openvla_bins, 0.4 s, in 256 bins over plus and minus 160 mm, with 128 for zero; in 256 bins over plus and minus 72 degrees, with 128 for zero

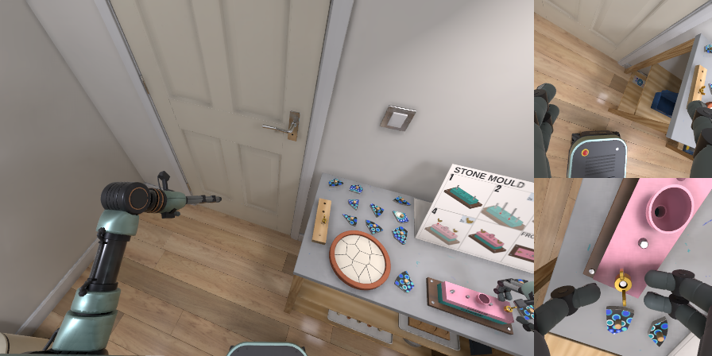R 703 378 696, 2 62 79, -17 -77 61, 39, tips 0 -29 131, 12 27 132, -12 27 132. L -216 81 727, 35 17 92, 92 -25 -30, 126, tips 0 75 145, 12 -74 147, -12 -74 147. Base. Camera 856, 0 -62 -78

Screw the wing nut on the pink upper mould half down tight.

126 118 129 128 128 128 137 128 123 135 128 132 134 128 132 134 128 128 128 128 128 128 255 128 128 128 128 128 128 128 128 128 128 128 128
